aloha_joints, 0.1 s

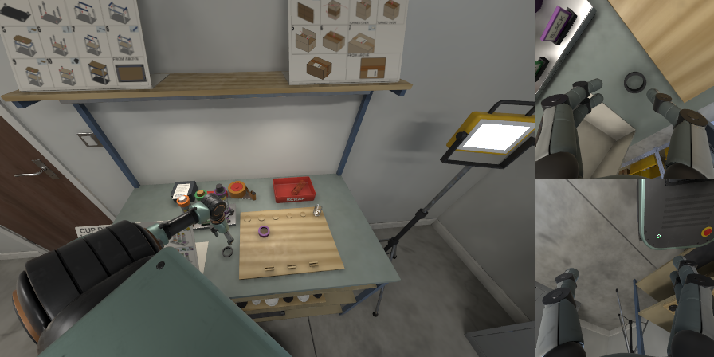R joints -25 3 45 1 -12 -87, 74 -278 642, 14 -4 -99, 5 100 -4, 126, tips 0 -75 146, 12 74 147, -12 74 147. L joints -17 45 99 43 -80 92, 338 448 943, -1 0 -100, -8 -100 0, 61, tips 0 40 146, 12 -38 147, -12 -38 146. Torso joints 933. Base. Head 35 43. Camera 118 49 1699, 60 42 -69, 57 -82 0
[-0.296, 0.780, 1.733, 0.756, -1.396, 1.602, 0.49, 0.000, 0.040, 0.146, 0.012, -0.038, 0.147, -0.012, -0.038, 0.146, -0.439, 0.054, 0.787, 0.017, -0.209, -1.517, 1.00, 0.000, -0.075, 0.146, 0.012, 0.074, 0.147, -0.012, 0.074, 0.147, 0.933, 0.000, 0.000, 0.000, 0.612, 0.755]

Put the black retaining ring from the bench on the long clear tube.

[-0.314, 0.677, 1.708, 0.654, -1.366, 1.571, 0.49, 0.000, 0.040, 0.146, 0.012, -0.039, 0.147, -0.012, -0.039, 0.146, -0.438, 0.054, 0.786, 0.016, -0.208, -1.517, 1.00, 0.000, -0.075, 0.146, 0.012, 0.074, 0.147, -0.012, 0.074, 0.147, 0.933, 0.000, 0.000, 0.000, 0.610, 0.755]
